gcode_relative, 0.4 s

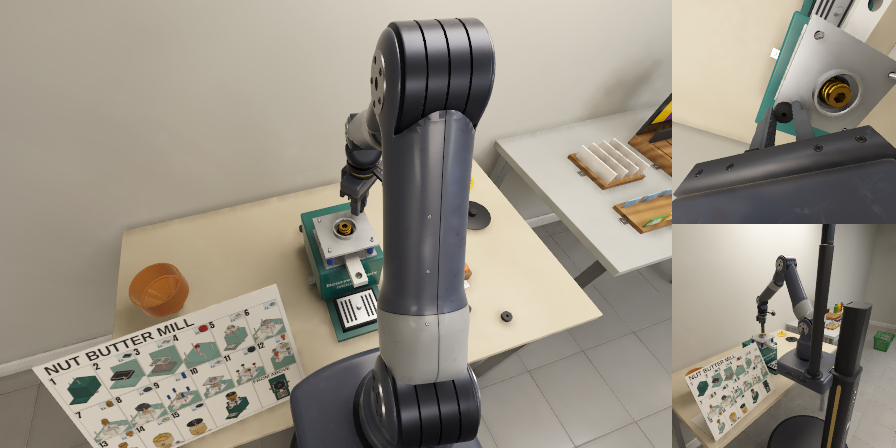R 503 -81 225, 0 0 -100, -64 77 0, 24. Base. Head -17 53. Camera 12 131 850, 58 -18 -79, -30 -96 0

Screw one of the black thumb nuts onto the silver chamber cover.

G91 G1 X-0.1 Y-0.1 Z-0.2 A-0.1 B0.1 C-46.0 S20.0
